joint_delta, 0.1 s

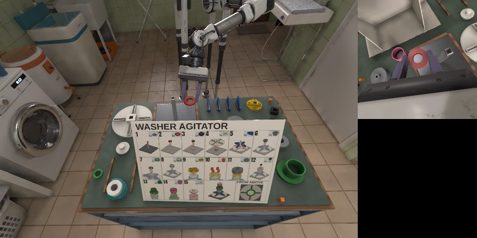R joints -22 103 99 95 118 52 -63, 869 -297 167, 64 -31 -70, -44 -90 0, 45. Torso joints 681. Base. Camera 1329 -403 627, -62 7 -78, 19 98 -7

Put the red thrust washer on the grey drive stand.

R545517483491486538480490
